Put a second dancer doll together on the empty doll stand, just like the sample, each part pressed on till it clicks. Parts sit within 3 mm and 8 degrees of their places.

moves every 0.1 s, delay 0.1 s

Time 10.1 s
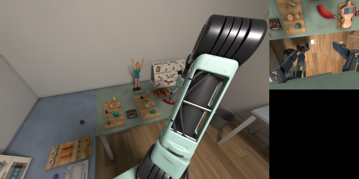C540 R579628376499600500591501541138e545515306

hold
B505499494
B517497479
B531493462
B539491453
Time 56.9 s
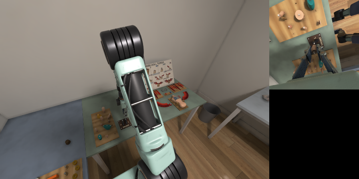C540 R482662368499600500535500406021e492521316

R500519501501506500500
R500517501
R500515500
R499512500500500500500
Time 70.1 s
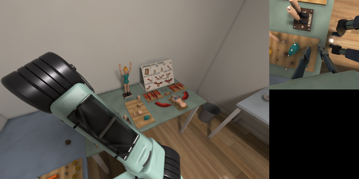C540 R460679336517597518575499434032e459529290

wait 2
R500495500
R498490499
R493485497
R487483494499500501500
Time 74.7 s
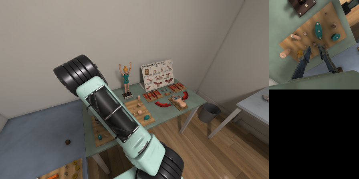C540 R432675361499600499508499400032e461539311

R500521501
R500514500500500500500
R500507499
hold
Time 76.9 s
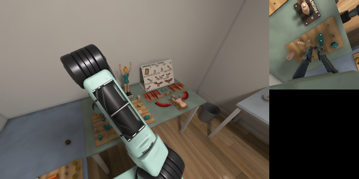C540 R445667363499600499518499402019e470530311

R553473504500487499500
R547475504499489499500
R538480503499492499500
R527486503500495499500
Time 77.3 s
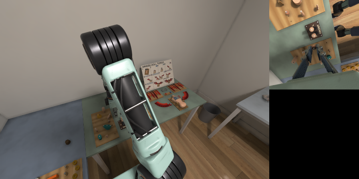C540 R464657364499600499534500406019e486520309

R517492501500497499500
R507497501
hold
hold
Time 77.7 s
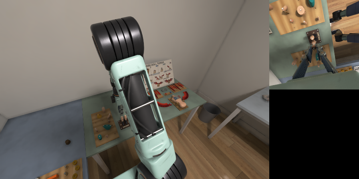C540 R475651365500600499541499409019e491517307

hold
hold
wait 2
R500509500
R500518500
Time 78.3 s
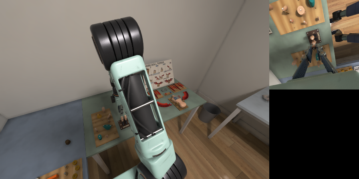C540 R475651365500600499541499409019e491517307

R500521500
R500518501500500501500
R501514500
R501510500
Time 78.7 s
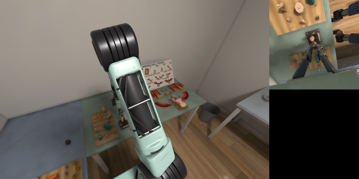C540 R475659365500600498541499409019e489520312

R500505499
hold
hold
hold
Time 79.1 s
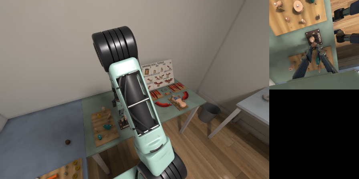C540 R475662365499600499541499409019e488522314

R500504500
R500507500
R500507500
R500506500
R500502500
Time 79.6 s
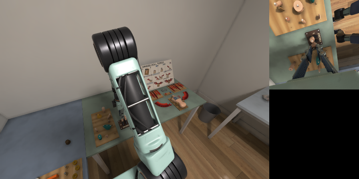C540 R475663366499600499541499409019e488522315

R500498500
R500497500
hold
hold
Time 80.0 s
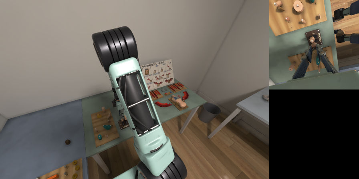C540 R475662365499600499541499409019e488522314

R500496500500500500510
hold
hold
R500501500
hold
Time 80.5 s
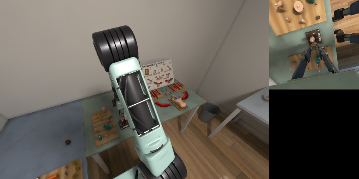C540 R475661365499600499541499409029e488521313

hold
hold
R500494500
R501486501
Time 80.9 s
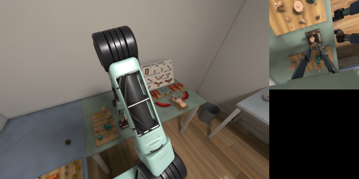C540 R475661365499600498541499409029e488521314

R503480506500501499500
R505480514
R509490524500501498500
R514504533501502496500
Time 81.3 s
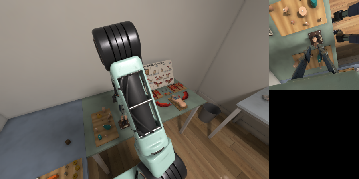C540 R476654368500600499540499408029e490519311

R517517543501504494500
R520524551502505493500
R521528553503505493500
R522528555504505492500
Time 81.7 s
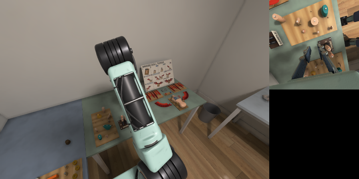C540 R485661389509600500534497406029e486529322

R522528554504505492500
R521528554504505493500
R519525548504504495500
R516520540504502496500
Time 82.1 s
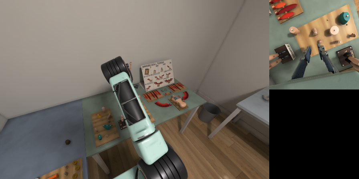C540 R494674412520598502526497404029e482550338

R512514528503501497500
R506509517
R503504509
R501501503502500500500
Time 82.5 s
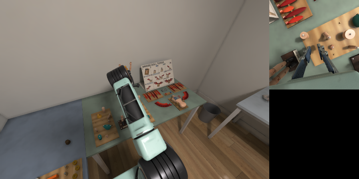C540 R499679423524597504525498403029e483563345

hold
hold
hold
hold
R499500500
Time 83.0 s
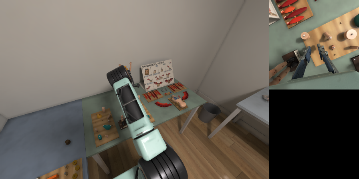C540 R499679423524597505525499403029e483563345

hold
hold
hold
R497500499500497500500
R493500498499492500500
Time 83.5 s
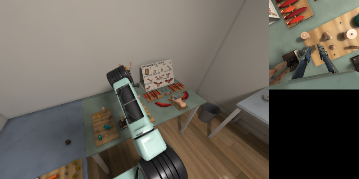C540 R499679423524597506525499403029e483563345

R488500496500484500500
R486500496500478501500
R484499495500474500500
R485500495500476500500
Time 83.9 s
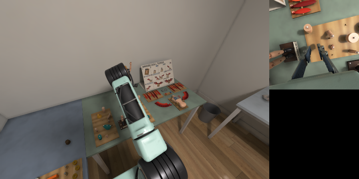C540 R493679422521597511550499413029e482559343

R487500496500482500500
R492500498501489500500
R496501498500495500500
R499500499
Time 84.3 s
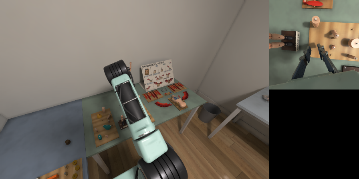C540 R488680420518597517569500428029e482555341

R500499501500500500500
hold
R500500500
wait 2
R496500497500497500500e503496499
R491500492500492500500
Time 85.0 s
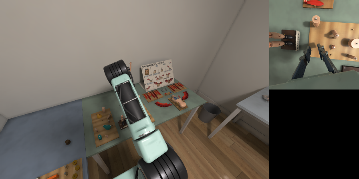C540 R488679420518597517570499428029e482554341

R484499487500484500500
R478500483499477500500
R476500481499474500500
R477500482500475500500
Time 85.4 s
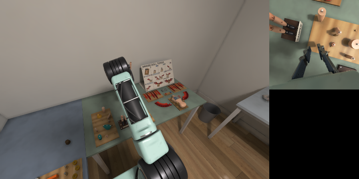C540 R482679415514597520584499446029e483549339

R482500486500481500500
R488500491500489500500
R494500495
hold
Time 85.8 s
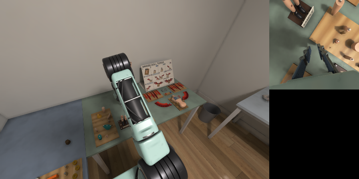C540 R474679409508597523596499472029e483545336

hold
hold
hold
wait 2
R504499499499501501500
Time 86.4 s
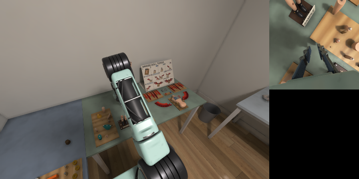C540 R473679408507597523596499472029e483545336

R510498498498503502500
R519495496496507503500
R526492494494511504500
R534490492491516505500
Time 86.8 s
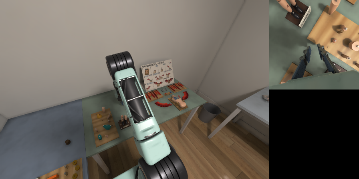C540 R476678408506598521595500469029e488543337

R538489491488519506500
R535490492489518505500
R530492494491514504500
R521494495494509502500
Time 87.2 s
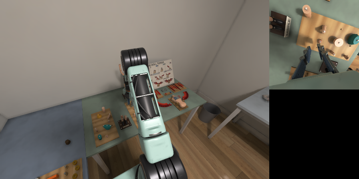C540 R493673404502600504583501444029e500540339

R513496497497505501500
R506498498
hold
hold
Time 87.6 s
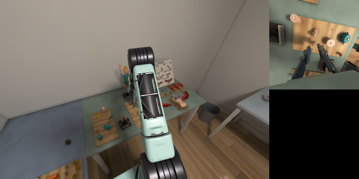C540 R499671402499600498577500436029e505540340

hold
hold
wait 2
R500509501500499500500
R500519501500498500500
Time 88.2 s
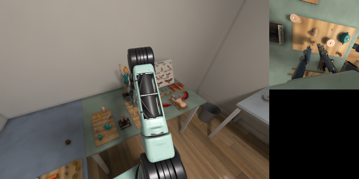C540 R499672402499600498577500437029e505540340

R500526501
R501526500
R501522500
R500515500
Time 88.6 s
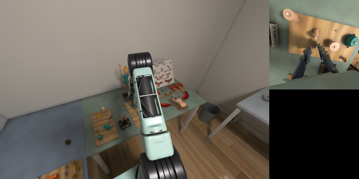C540 R500683402499600498578499438029e505546344

R500507500
hold
hold
R500500500500500499471
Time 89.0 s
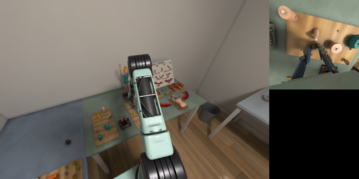C540 R500685402499600498578499438029e505549345

hold
hold
R502499498499500500500
hold
